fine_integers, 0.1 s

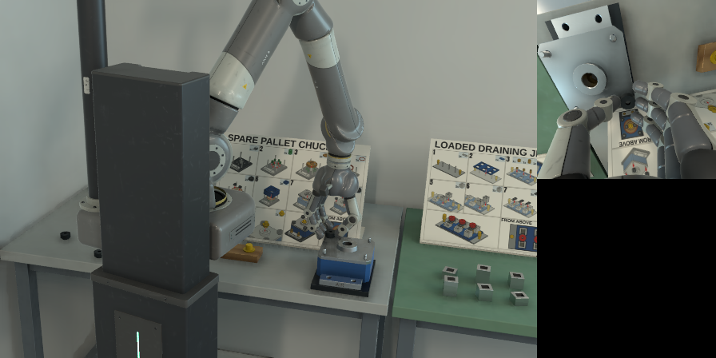R 440 -170 847, 0 3 -100, 4 100 3, 23, tips 0 -22 175, 30 18 177, 0 25 178, -30 20 177. Base. Camera -1125 -733 1575, 85 41 -34, 44 -90 3
43992,-17018,84719,602,31390,542,2338,0,-2192,17489,3034,1849,17703,0,2476,17812,-3034,1981,17695,0,0,0

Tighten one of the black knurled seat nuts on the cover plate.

43821,-16973,84709,8288,30196,519,642,0,-1018,17051,3034,1349,17603,0,1476,17612,-3034,1481,17595,7,0,2
